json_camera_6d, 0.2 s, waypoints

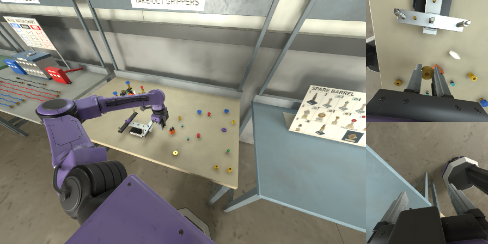R 525 350 286, 0 66 75, -75 50 -44, 94. L -125 24 732, 1 66 75, 36 -70 62, 25. Base. Head 34 48. Camera 668, 0 -66 -75
{"right": {"position": [0.525, 0.350, 0.286], "rotation": [0.663, 0.559, -0.498, -0.748, 0.498, -0.438], "gripper": 0.094}, "left": {"position": [-0.125, 0.024, 0.732], "rotation": [-0.933, -0.266, 0.242, 0.360, -0.701, 0.616], "gripper": 0.025}, "base": [0.000, 0.000, 0.000], "head": [0.597, 0.844]}

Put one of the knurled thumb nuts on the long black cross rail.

{"right": {"position": [0.525, 0.350, 0.286], "rotation": [0.663, 0.559, -0.498, -0.748, 0.498, -0.438], "gripper": 0.094}, "left": {"position": [-0.186, 0.003, 0.737], "rotation": [-0.987, -0.120, 0.103, 0.158, -0.734, 0.660], "gripper": 0.015}, "base": [0.000, 0.000, 0.000], "head": [0.597, 0.844]}
